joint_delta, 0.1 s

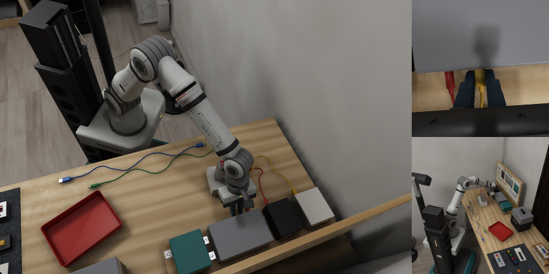R joints 27 27 95 -14 41 -143, 597 -309 52, 20 -28 -94, -81 -58 0, 14. Torso joints 274. Base. Camera 499 -635 940, -7 55 -84, 96 26 9

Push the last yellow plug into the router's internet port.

R499498505495496504486
